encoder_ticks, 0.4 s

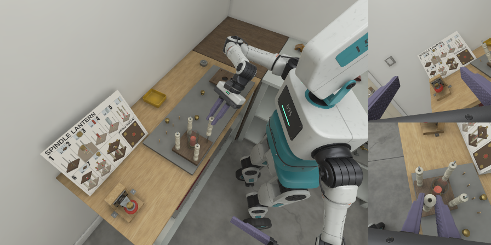R joints 86 40 -67 132 -106 88 54, 418 -58 246, 44 31 -84, 58 -81 0, 22. L joints -10 35 58 116 108 -75 114, 418 418 315, 83 -55 -7, -53 -75 -40, 128. Torso joints 396. Base. Camera 553 500 1012, -1 -58 -82, -100 0 2
3029,2500,1285,3546,847,3055,2657,22,1931,2443,2705,3367,3277,1190,3344,128,396,0,0,2048

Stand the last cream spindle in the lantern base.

2920,2523,1206,3576,693,2990,2663,9,1931,2442,2705,3366,3277,1190,3343,128,396,0,0,2048
